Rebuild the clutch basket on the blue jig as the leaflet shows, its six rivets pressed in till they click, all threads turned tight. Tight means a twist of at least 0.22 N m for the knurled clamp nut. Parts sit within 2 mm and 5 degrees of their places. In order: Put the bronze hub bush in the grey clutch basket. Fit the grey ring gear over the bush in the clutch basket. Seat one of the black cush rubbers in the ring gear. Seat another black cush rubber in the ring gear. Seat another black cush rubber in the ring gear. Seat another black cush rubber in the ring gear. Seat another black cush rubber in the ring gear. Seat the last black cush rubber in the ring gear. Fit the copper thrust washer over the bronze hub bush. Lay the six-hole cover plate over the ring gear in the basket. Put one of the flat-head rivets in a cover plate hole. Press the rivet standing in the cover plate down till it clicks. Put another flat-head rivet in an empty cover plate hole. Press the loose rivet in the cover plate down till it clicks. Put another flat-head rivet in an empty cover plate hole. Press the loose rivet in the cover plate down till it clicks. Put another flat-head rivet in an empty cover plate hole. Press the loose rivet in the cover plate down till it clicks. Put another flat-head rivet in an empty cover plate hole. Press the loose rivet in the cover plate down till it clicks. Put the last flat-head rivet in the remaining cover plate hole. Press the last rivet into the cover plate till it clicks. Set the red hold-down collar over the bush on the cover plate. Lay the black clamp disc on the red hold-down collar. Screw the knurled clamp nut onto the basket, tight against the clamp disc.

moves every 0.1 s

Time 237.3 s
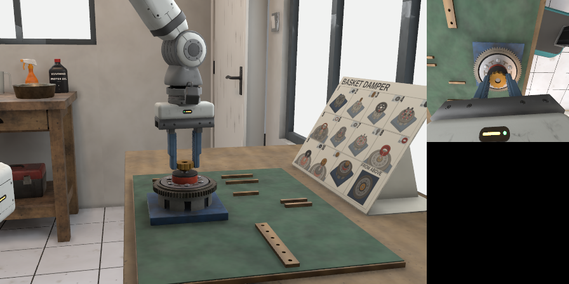C513 R485559463500600500403500477036e432432429

R501501500500554500500
R501501500500554500500
R501501500499555500500
R501500500499551500500
R501500500500532500500
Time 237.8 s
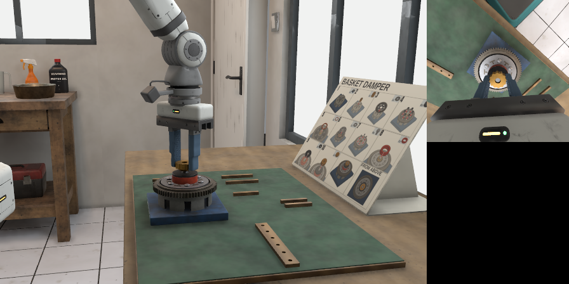C513 R485559463500600500420500559036e432432429

R501500500500513500500
hold
hold
R501501500500500500510
hold
hold
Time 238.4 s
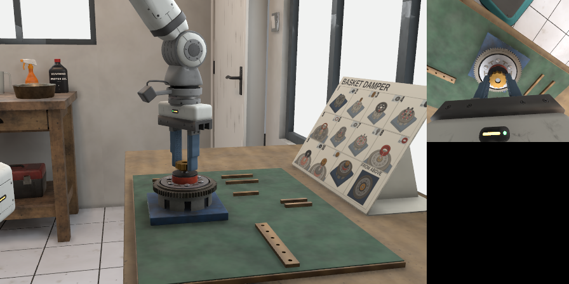C513 R485559463500600500427500568036e432432429

hold
hold
R499499500
R499499500500498500500
R500500500500492500500
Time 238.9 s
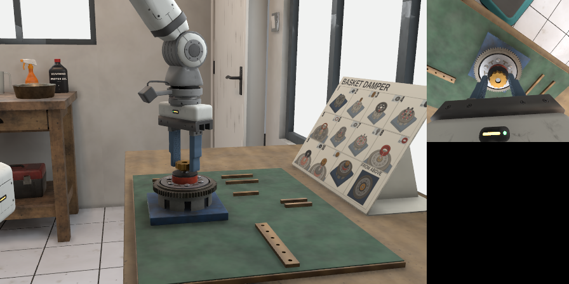C513 R485559463500600500426500567046e432432429

R500500500500483500500
R500500500500467500500
R500500500500453500500
R500500500500447500500
R500500500500446500500
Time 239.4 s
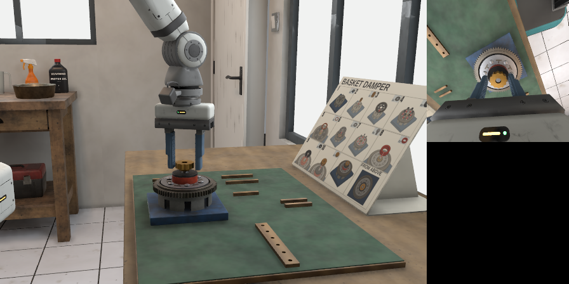C513 R485560463500600500400500509046e432432429

R500500500501445500500
R499500500501445500500
R500500500500445500500
R500500500500445500500
R500500500500445500500
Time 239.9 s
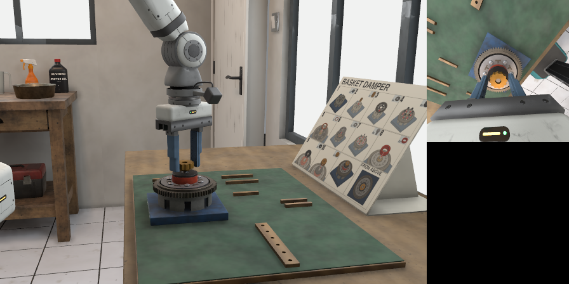C513 R485560463500600500439500421046e432432429

R500499499500446500500
R500499500500446500500
R500500500500445500500
R500500500500445500500
R499500500500445500500
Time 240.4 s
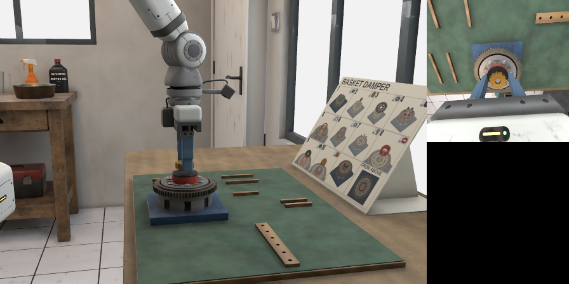C513 R485560463500600500533500406046e432432429

R500500500500445500500
R500500500500445500500
R500500500500446500500
R500500500500446500500
R500500500500445500500
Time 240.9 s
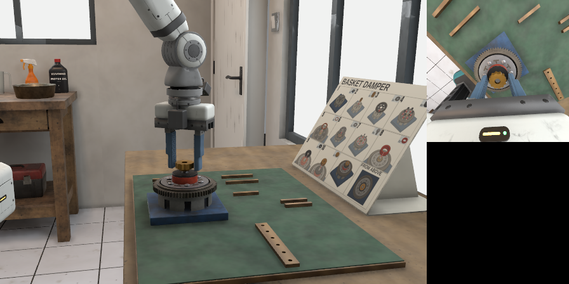C513 R485560463500600500597500477046e432432429

R500500500500445500500
R500499500500445500500
R500499500500445500500
R500500500500445500500
R499500500500445500500
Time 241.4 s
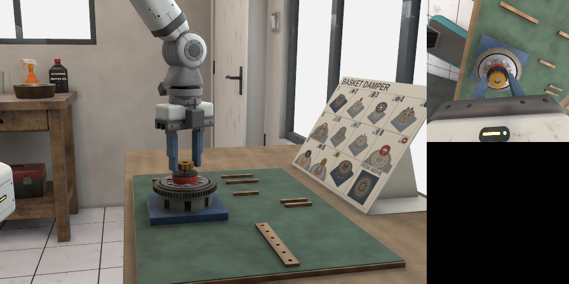C513 R485560463500600500571500570046e433432429

R499500500500445500500
R500500500500446500500
R500500499500446500500
R500500500500449500500
R500499500500467500500
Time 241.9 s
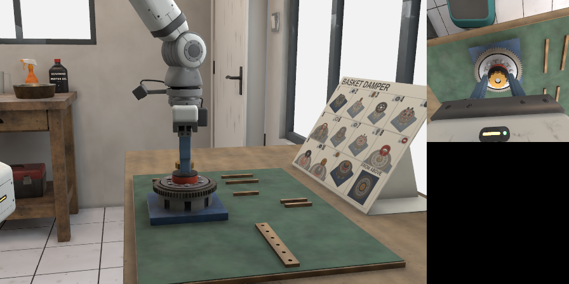C513 R485560463500600500481500598046e432432429

hold
hold
R500500500501500500460
R500500500501500500460
R500500499500500500460
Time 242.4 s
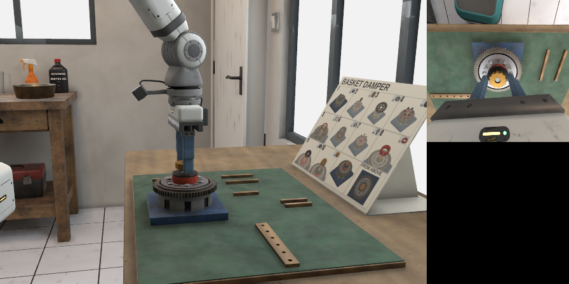C513 R485560463500600500470500595046e432432429

hold
R500500500500500500463
hold
R500500500500504500500
R500500500500523500500
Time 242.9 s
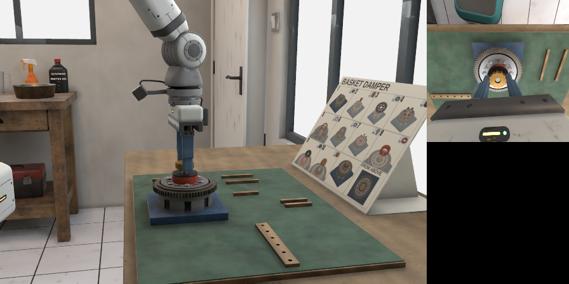C513 R485560463500600500472500596036e432432429

R500500500500544500500
R500500500500554500500
R500500500500556500500
R500500500500556500500
R500500500500556500500
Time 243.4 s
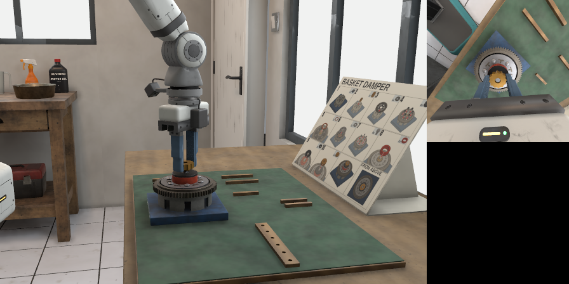C513 R485560463500600500559500580036e432432429

R500500501500556500500
R500499501499556500500
R500499501499556500500
R500499501500557500500
R500499501500557500500
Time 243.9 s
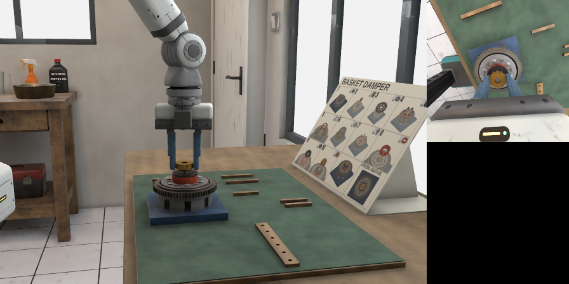C513 R485560463500600500600500501036e432432429

R501499501500556500500
R501499501500556500500
R501499501500556500500
R501499501500556500500
R501499501500556500500
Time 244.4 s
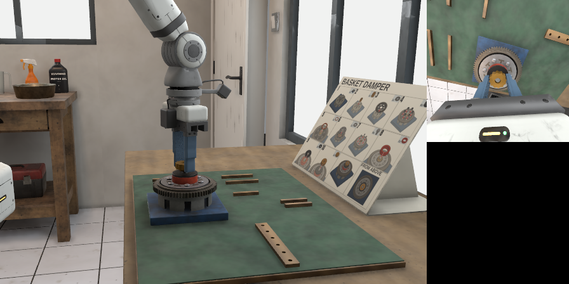C513 R485560463500600500544500410036e432432429

R501499500500557500500
R501499500499557500500
R501499500499556500500
R501499500499556499500
R501499500499556499500
